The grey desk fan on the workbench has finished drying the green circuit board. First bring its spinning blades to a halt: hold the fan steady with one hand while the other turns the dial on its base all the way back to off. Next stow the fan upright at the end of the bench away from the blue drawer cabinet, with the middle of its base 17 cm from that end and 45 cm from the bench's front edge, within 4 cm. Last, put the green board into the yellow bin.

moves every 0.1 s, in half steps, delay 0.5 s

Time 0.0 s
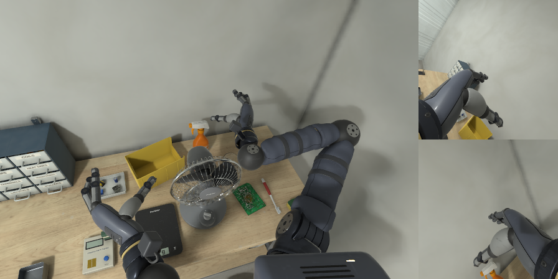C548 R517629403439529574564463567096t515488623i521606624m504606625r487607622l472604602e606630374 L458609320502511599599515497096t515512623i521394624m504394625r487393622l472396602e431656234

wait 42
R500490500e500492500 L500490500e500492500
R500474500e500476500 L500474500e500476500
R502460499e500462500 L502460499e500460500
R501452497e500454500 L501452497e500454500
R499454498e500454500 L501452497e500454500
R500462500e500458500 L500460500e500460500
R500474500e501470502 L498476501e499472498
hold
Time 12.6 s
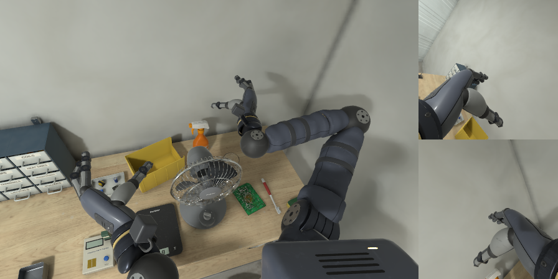C548 R517615403439529574564463567096t515488623i521606624m504606625r487607622l472604602e606616374 L458595320502511599599515497096t515512623i521394624m504394625r487393622l472396602e431643234

R528542580514524466500t500512500i500489500m500488500r500488500l500492502e492470493 L504524521493512504500
R536548583516526460500t500513500i500489500m500488500r500488500l500487502e488468495 L506530524490516503500
R541552576517524455500t500505500i500490500m500488500r500489500l500488500e484466495 L510536529488518504500
R544552568516520452500t500509500i500496500m500498500r500495500l500494500e480468497 L512540532489520505500
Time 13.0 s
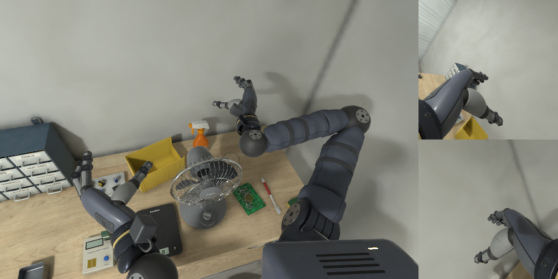C548 R519617407444530577565458564083t515498624i521594625m504596625r488596622l472597606e606615373 L458596320504512599599515495093t515506625i521398625m504397625r488395622l472397603e431644234

R543552559515516450500t500501500i500497500m500498500r500498500e477470498 L512542532488522506500
R543552550513514446500t500503500m500498500r500498500l500499500e471474501 L511544530487524505500
R541554540512510444500t501508499i500493499m500495499e468476503 L511544530487524505500
R537554533510508445500t501522495i500488497m500492498e470482507 L511544530487522505500
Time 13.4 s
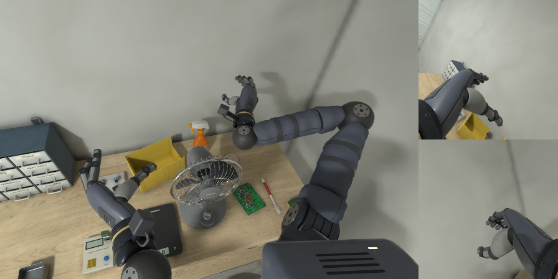C548 R526626425467533589561435546052t515514624i521580626m504582625r488582622l473583610e603608372 L460602325513518597597516484096t515510623i521397625m504396625r488395622l472397603e430648232

R535556525506504445500t500499500i500501500m500499500e468486507 L511546530488522506500
R534560518503502445500e466488508 L513546529488524506500
R531564509502500443500t499488502e463494510 L512546528487524505500
R528568502500498444500e462500513 L512546528487522505500
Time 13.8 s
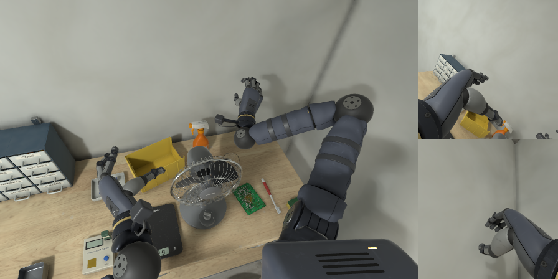C548 R537638437491531595534411532044t515518624i521575626m504577625r488577622l472579609e597602372 L463612332528528592592518466096t515510623i521397625m504396625r488395622l472397603e430652230

R521572494497496445500e465504516 L512546528487522505500
R520576486494494445500e464510518 L512548528485524506500
R518582477492490446500e464514518 L511550526486524507500
R516586469491488446500e463522519 L512548523488524506500
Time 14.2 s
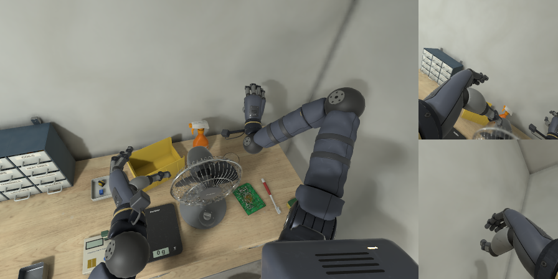C548 R545651443505526596495404527039t515521624i521574625m504575625r488576622l473578609e590600374 L466622339542539582584518448096t515510623i521397625m504396625r488395622l472397603e431654230

R515590459491486446500e468530521 L512550523487524505500
R513592451490484449500e472536521 L510550524485524506500
R509592444488482454500e479542520 L509548522486524507500
R507590438488480459500e500546518 L510546520488524506500
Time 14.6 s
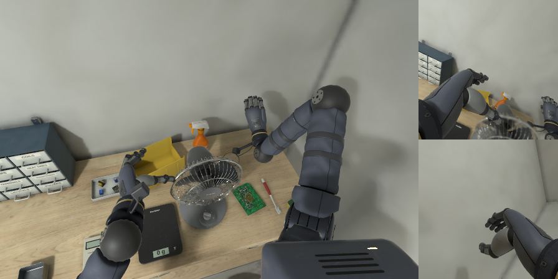C548 R550667441512524596454416527042t515519624i521575625m504575625r488576622l473578609e582602378 L469633344554549569573514433096t515510623i521397625m504396625r487395622l472397603e431654231

R506584432490478463500e522550513 L509542518488522506500
R505580426490478467500e544550507 L508540516489520505500
R503574422492476471500e540552504 L506532512491516505500
R499570420492476475500e543554500 L505526509493512504500
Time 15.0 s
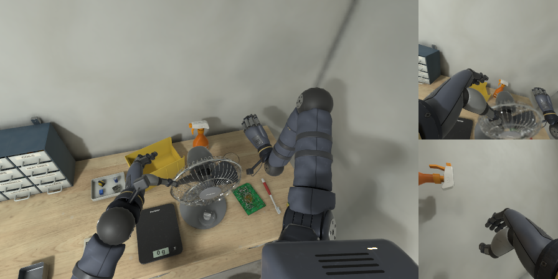C548 R553687431512526596422442525042t515519624i521575625m504575625r488576622l473578609e576610382 L472645349563558552558509419096t515510623i521397625m504396625r487395622l472397603e432654235

R496566414494474479500e555558494 L503520505495510503500
R495562411495474482500e555564490 L501514502494506501500
R491558408497474486500 L501508502496504502500
R489552404499476489500 L501504502
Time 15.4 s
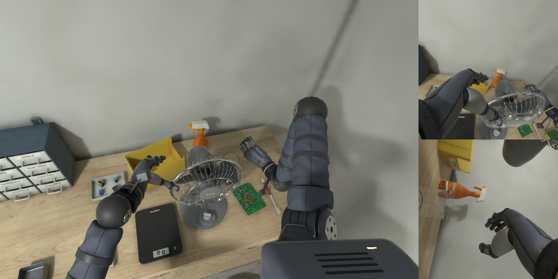C548 R554705416504531595406468515042t515519624i521575625m504575625r488576622l473578609e583622385 L474654353568564536544504410096t515510623i521397625m504396625r487395622l472397603e434654240

R484546403504478494500
R481540402504478495500
R474534401506482499500
R465530401510486502500
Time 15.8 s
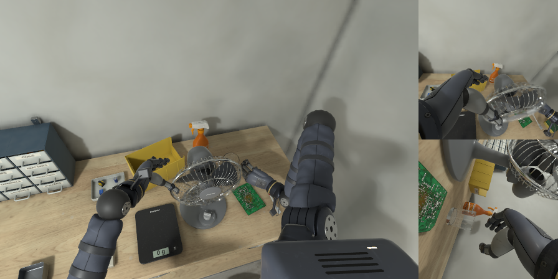C548 R552720397491534594401483497042t515519624i521575625m504575625r488576622l473578609e595635383 L474658353569567528538500407096t515510623i521397625m504396625r487395622l472397603e435655243

R455526404513492503500
R445520407513498504500
R429510415513510504500e532622387
R415502427511520503500e509632372
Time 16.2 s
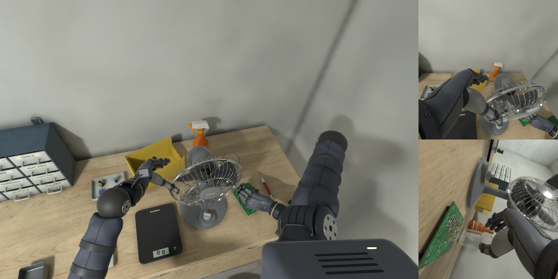C548 R548730375478532592403489480042t515519624i521575625m504575625r488576622l473578609e611653373 L475659354569567528537500407096t515510623i521397625m504396625r487395622l472397603e436655243

R402496449502534499500e473636372
R393492471490544494500
R400488493476544492500
R415488505465538493500 L498502501
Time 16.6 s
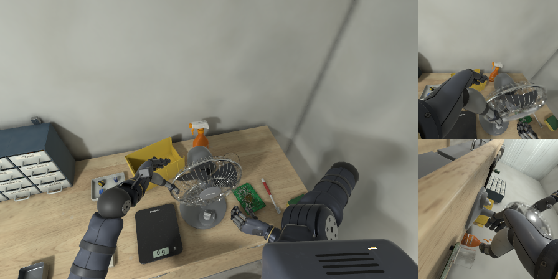C548 R538734354475522594403489476042t515519624i521575625m504575625r488576622l473578609e621678352 L475659354569567528537500407096t515510623i521397625m504396625r487395622l472397603e436655243

R432490508458528497500
R447490507457520500500
R465492507469512500500
R479496504480506501500
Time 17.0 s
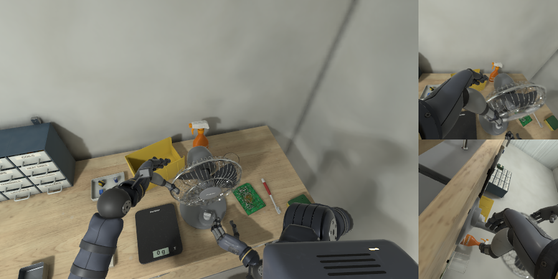C548 R518733345502524597400491505042t515519624i521575625m504575625r488576622l473578609e610706325 L475659354569567528537501407096t515510623i521397625m504396625r487395622l472397603e436655243

R491498500490502503500
hold
R502500499500500500500
hold
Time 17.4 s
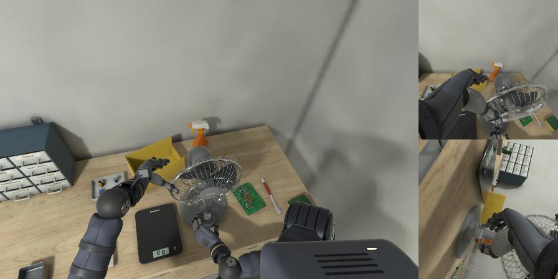C548 R504732346522551583404499526042t515519624i521575625m504575625r488576622l473578609e594716314 L474659354569567528537500407096t515510623i521397625m504396625r487395622l472397603e436655243

R500500500
hold
hold
hold
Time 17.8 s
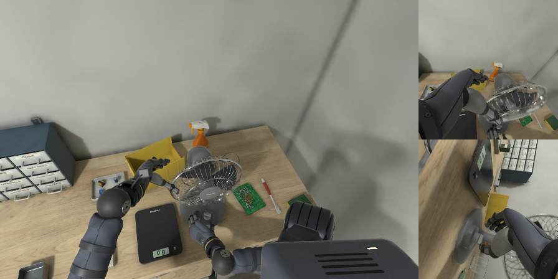C548 R502732346523556580404500528042t515519624i521575625m504575625r488576622l473578609e592717314 L474659354569567528537500407096t515510623i521397625m504396625r487395622l472397603e436655243

hold
hold
hold
hold
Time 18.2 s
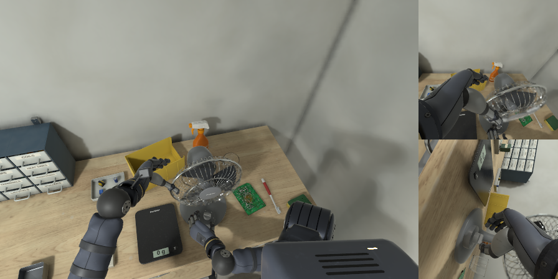C548 R503732346523556580404500528042t515519624i521575625m504575625r488576622l473578609e592717314 L474659354569567528537500407096t515510623i521397625m504396625r487395622l472397603e436655243

hold
hold
hold
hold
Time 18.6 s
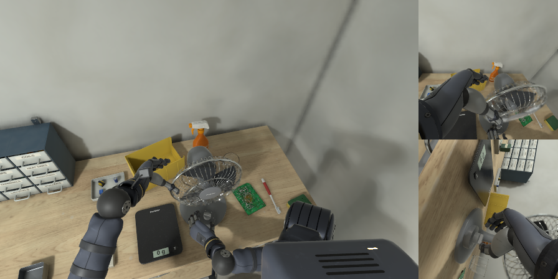C548 R503732346523556580404500528042t515519624i521575625m504575625r488576622l473578609e592717314 L475659354569567528537500407096t515510623i521397625m504396625r487395622l472397603e436655243

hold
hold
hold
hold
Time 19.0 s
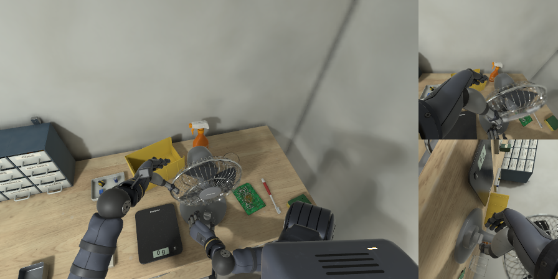C548 R503732346523556580404500528042t515519624i521575625m504575625r488576622l473578609e592717314 L475659354569567528537500407096t515510623i521397625m504396625r487395622l472397603e436655243

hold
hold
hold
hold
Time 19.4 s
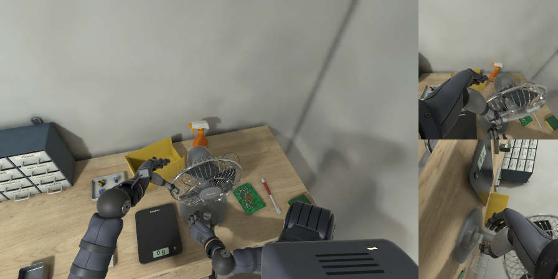C548 R503732346523556580404500528042t515519624i521575625m504575625r488576622l473578609e592717314 L474659354569567528537500407096t515510623i521397625m504396625r487395622l472397603e436655243

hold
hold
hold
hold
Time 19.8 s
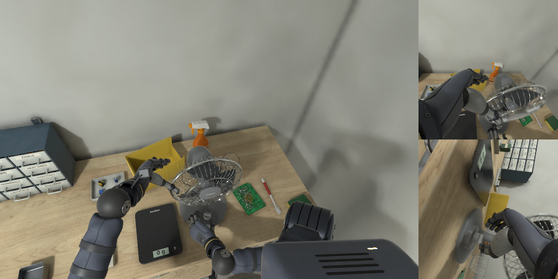C548 R503732346523556580404500528042t515519624i521575625m504575625r488576622l473578609e592717314 L475659354569567528537500407096t515510623i521397625m504396625r487395622l472397603e436655243

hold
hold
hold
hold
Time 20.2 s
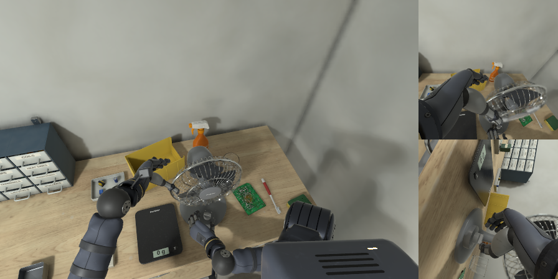C548 R503732346523556580404500528042t515519624i521575625m504575625r488576622l473578609e592717314 L475659354569567528537500407096t515510623i521397625m504396625r487395622l472397603e436655243

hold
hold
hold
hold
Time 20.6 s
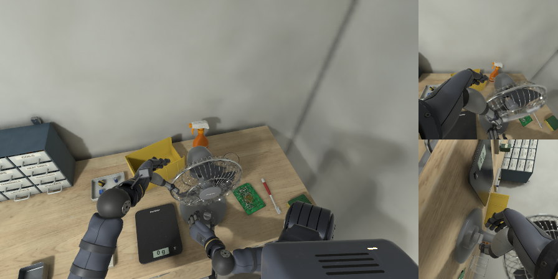C548 R503732346523556580404500528042t515519624i521575625m504575625r488576622l473578609e592717314 L475659354569567528537500407096t515510623i521397625m504396625r487395622l472397603e436655243

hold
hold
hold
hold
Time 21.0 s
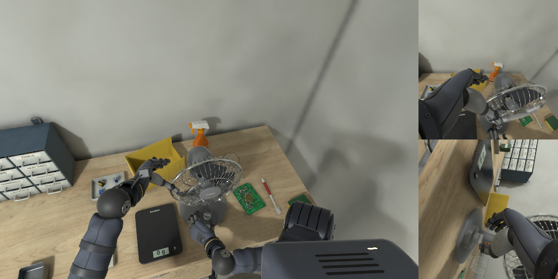C548 R503732346523556580404500528042t515519624i521575625m504575625r488576622l473578609e592717314 L475659354569567528537500407096t515510623i521397625m504396625r487395622l472397603e436655243

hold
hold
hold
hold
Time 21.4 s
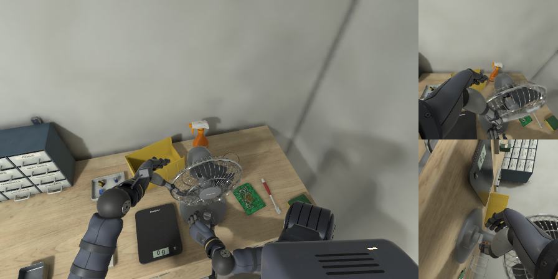C548 R503732346523556580404500528042t515519624i521575625m504575625r488576622l473578609e592717314 L475659354569567528537500407096t515510623i521397625m504396625r487395622l472397603e436655243

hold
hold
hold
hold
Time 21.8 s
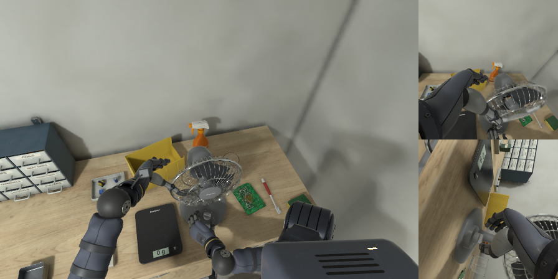C548 R503732346523556580404500528042t515519624i521575625m504575625r488576622l473578609e592717314 L475659354569567528537500407096t515510623i521397625m504396625r487395622l472397603e436655243

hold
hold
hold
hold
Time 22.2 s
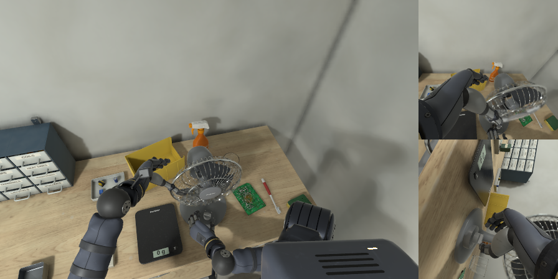C548 R503732346523556580404500528042t515519624i521575625m504575625r488576622l473578609e592717314 L475659354569567528537500407096t515510623i521397625m504396625r487395622l472397603e436655243

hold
R502502504 L503502501
R502504508 L508506503
R506510515 L516514505
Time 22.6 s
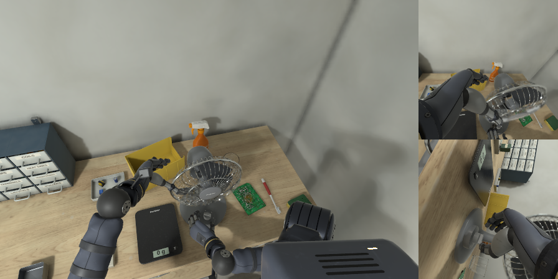C548 R503732346523556580404500528042t515519624i521575625m504575625r488576622l473578609e592717314 L475659354569567528537500407096t515510623i521397625m504396625r487395622l472397603e436655243

R506514521 L522520507
R507516528 L527524509
R507518528500502500500e512492523 L530526510500502500500
R507516523 L527524509
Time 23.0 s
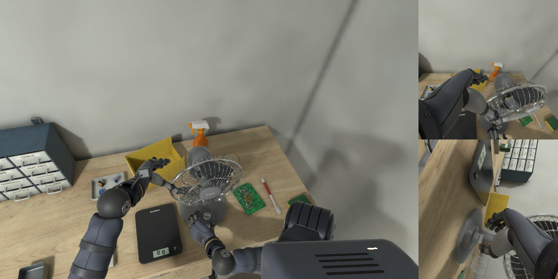C548 R503732347523556580404500528042t515519624i521575625m504575625r488576622l473578609e593717314 L475659354569567528537501407096t515510623i521397625m504396625r487395622l472397603e436655243

R506512515 L522520507
R505508509 L516514505
R503504505 L510508502
L504504500
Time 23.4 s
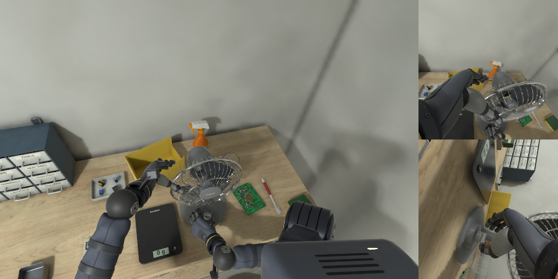C548 R504735352523556580404500528042t515519624i521575625m504575625r488576622l473578609e595715318 L480664355569567528537500407096t515510623i521397625m504396625r487395622l472397603e437658245

hold
hold
hold
hold
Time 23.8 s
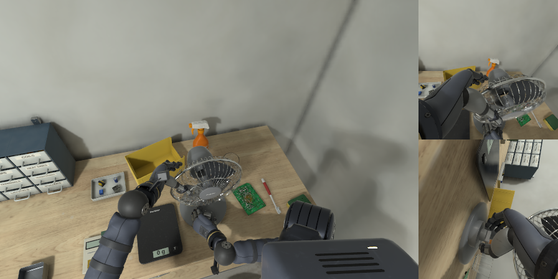C548 R505738355524556579404500529042t515519624i521575625m504575625r488576622l473578609e596715320 L484668357569567527536500407096t515510623i521397625m504396625r487395622l472397603e439659246

hold
hold
hold
hold
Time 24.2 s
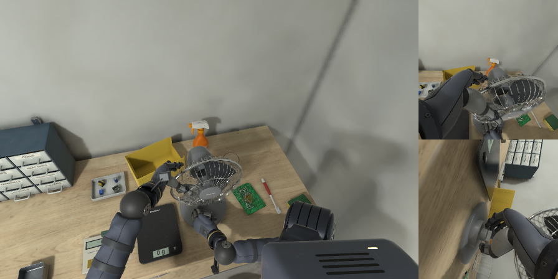C548 R505738355524556579404500529042t515519624i521575625m504575625r488576622l473578609e596714320 L485668357569567527537500407096t515510623i521397625m504396625r487395622l472397603e439660246

hold
hold
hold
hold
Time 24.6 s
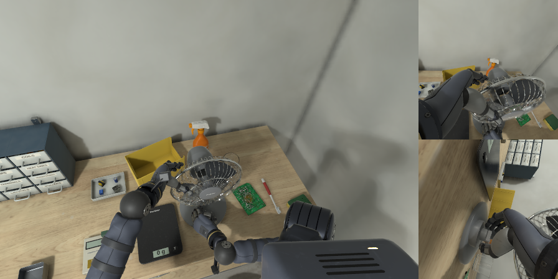C548 R505738355524556579404500529042t515519624i521575625m504575625r488576622l473578609e596714320 L485668357569567527537500407096t515510623i521397625m504396625r487395622l472397603e439660246

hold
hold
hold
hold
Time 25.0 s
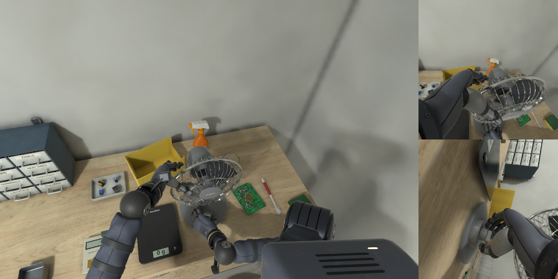C548 R505738355524556579404500529042t515519624i521575625m504575625r488576622l473578609e596715320 L485668357569567527537500407096t515510623i521397625m504396625r487395622l472397603e439660246

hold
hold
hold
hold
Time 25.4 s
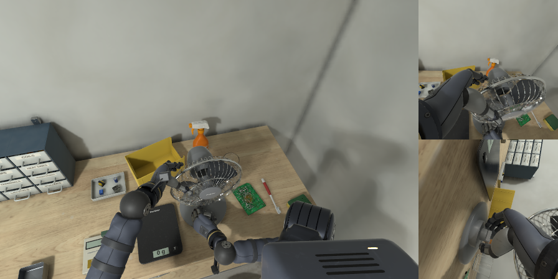C548 R505738355524556579404500529042t515519624i521575625m504575625r488576622l473578609e596715320 L485668357569567527537500407096t515510623i521397625m504396625r487395622l472397603e439660246

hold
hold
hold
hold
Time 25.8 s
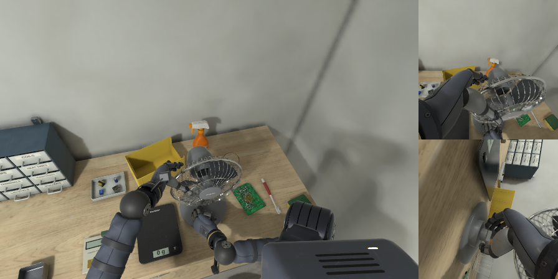C548 R505738355524556579404500529042t515519624i521575625m504575625r488576622l473578609e596715320 L485668357569567527537500407096t515510623i521397625m504396625r487395622l472397603e439660246

Rt500504500i500496500m500497500r500496500l500497500 Lt500495501i500502500m500503500r500503500l500501501
Rt500506500i500495500m500495500r500495500l500495500 Lt500493501i500503500m500505500r500505500l500502501
Ri500495500r500495500l500495500 Li500502500m500505500r500505500l500503501
Rt500504500i500495500m500495500r500495500l500495500 Li500496499m500505500r500505500l500504502
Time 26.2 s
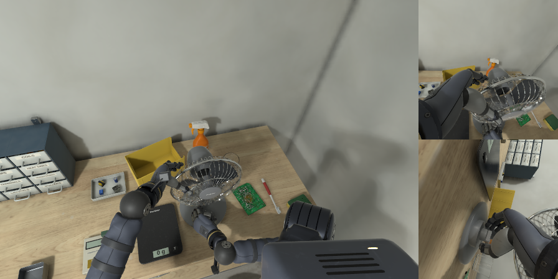C548 R505738355524556579404500529042t515519624i521575625m504575625r488576622l473578609e596715320 L485668357569567527537500407096t515510623i521397625m504396625r487395622l472397603e439660246

Rt500504500i500495500m500495500r500495500l500495500 Lm500505500r500505500l500505502
Ri500495500m500495500r500495500l500495500 Lm500505500r500505500l500505502
Rt500500499i500499500m500499500r500494500l500494500 Lt500505499m500505500r500501500l500506502
R500500500t500505499i500497499m500499499 Lt500502500i500501500m500501500r500501500l499496498
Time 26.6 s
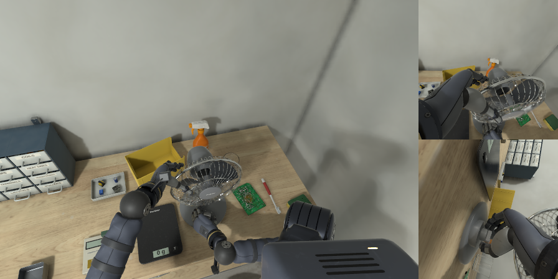C548 R505738355524556579404500529034t515523624i521571625m504571625r488572622l472574609e596714320 L484668357569567527537500407090t515506624i521401626m504399625r488399622l472400604e439660246

Rt501510498i500495499m500498499 Lt500495502i500504501m500502500r500502500
Rt501513497i500493498m500497499 Lt500488502i500506501m500503500
Li500504501
Rt501512497i499492498m500495499r500499500l500498500 Lt500493501i500504501m500504500r500503501l499497499
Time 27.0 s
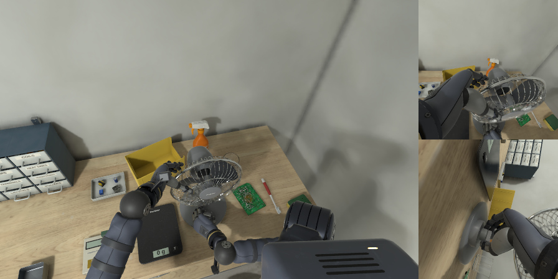C548 R505738355524556579404500529028t515525625i521567626m504568626r488566622l472568609e596715320 L485668357569567527536500407087t515502625i521397625m504404625r488403621l473409609e439660246

Lt500494500m500505500
Rt500510498i500493499m500496499l500499500 Ll500498499
Lr500502500
Li500502500m500505500
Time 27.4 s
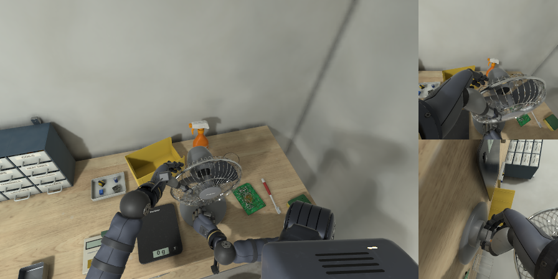C548 R505738355524556579404500529026t515526624i521567626m504568625r488562622l472565609e596715320 L485668357569567527536500407082t515500626i521401626m504404625r488403621l473408608e439660246

Lm500506500l500501500
hold
Lt500494500
hold
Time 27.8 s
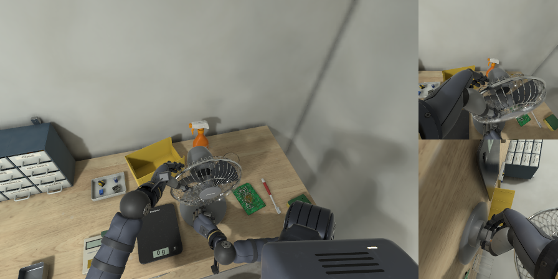C548 R505738355524556579404500529026t515526624i521566626m504567625r488561622l472563609e596714320 L485668357569567527536501407078t515497626i521403627m504405625r488403622l472406607e439660246

Lr500503500
Lt500493500i500502500m500506500l500500501
hold
Li500502500m500507500l500501501
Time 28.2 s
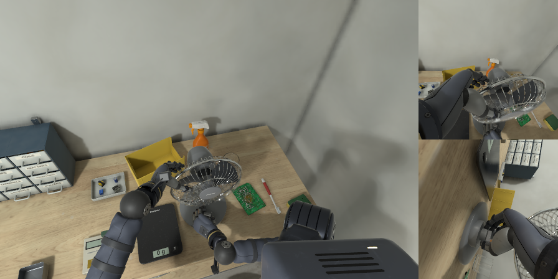C548 R505738355524556579404500529026t515526624i521566626m504567625r488561622l472563609e596715320 L485668357569567527536501407077t515497626i521404626m504405625r488403621l473407607e439660246

Lt501492500i500502500
Li500503500
Lm500508500l500501501
Lt500491501
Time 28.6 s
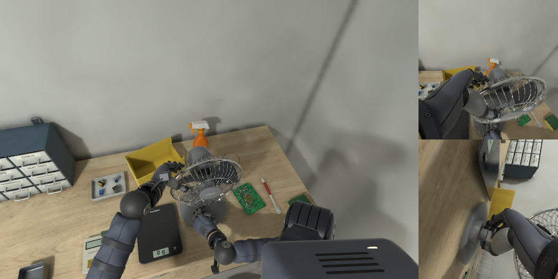C548 R505738355524556579404500529026t515526624i521566626m504567625r488561622l472563609e596715320 L485668357569567527536501407077t515497626i521405626m504405625r488403621l472406607e439660246

Ll500501500
hold
hold
hold
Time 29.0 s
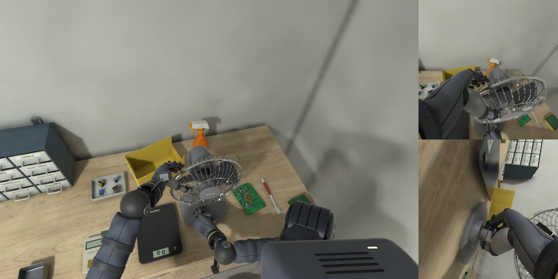C548 R505738355524556579404500529026t515526624i521566626m504567625r488561622l472563609e596715320 L485668357569567527536501407076t515497625i521405626m504405625r488404621l472408608e439660246

hold
hold
R502500499500494500500t501514496i499492497
R502500499500488500500t502524492i499487495m501493497
